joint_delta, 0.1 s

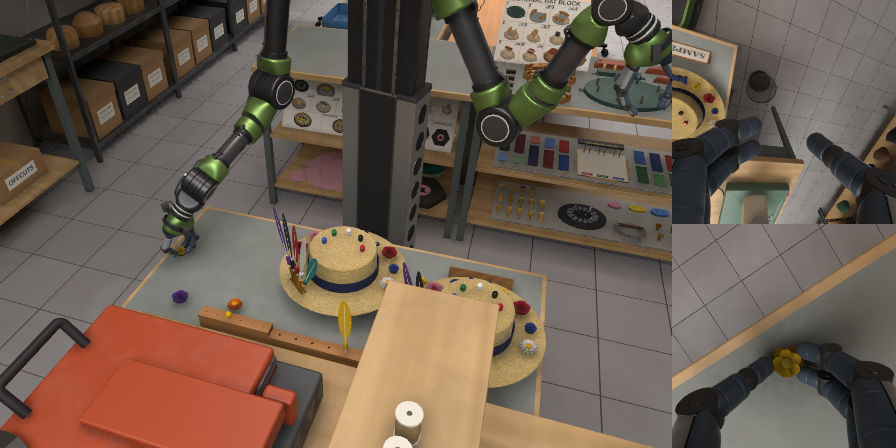R joints 7 5 64 -31 -33 -156, 505 -336 20, -6 -23 -97, -97 26 0, 18, tips 0 -17 145, 12 20 147, -12 18 146. L joints 85 24 134 -19 -106 -163, 86 691 548, 1 26 -97, -40 89 23, 40, tips 0 29 146, 12 -28 146, -12 -28 146. Torso joints 827. Base. Camera 1324 677 1086, -67 -40 -62, -51 86 -1

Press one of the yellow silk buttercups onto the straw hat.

R500486545525472472485t500515494i500486495m500487496 L501500500501500500499t500500500i500500500m500500500 B500500500
